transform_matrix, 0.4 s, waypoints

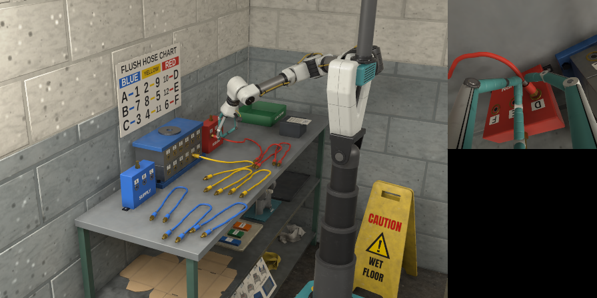R 689 -198 88, 38 -10 -92, 76 60 25, 5, tips 0 -7 197, 11 4 198, -6 -6 195. Base. Camera -649 1847 1027, 50 -78 -38, -84 -54 1
matrix: -0.525 0.761 0.381 0.689 0.794 0.599 -0.102 -0.198 -0.306 0.249 -0.919 0.088; gripper: 0.005; thumb: 0.000 -0.007 0.197; index: 0.011 0.004 0.198; middle: -0.006 -0.006 0.195
base: 0.000 0.000 0.000

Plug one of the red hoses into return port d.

matrix: -0.520 0.760 0.389 0.708 0.796 0.597 -0.101 -0.194 -0.308 0.257 -0.916 0.093; gripper: 0.059; thumb: 0.000 0.027 0.180; index: -0.034 -0.020 0.170; middle: 0.035 -0.020 0.171
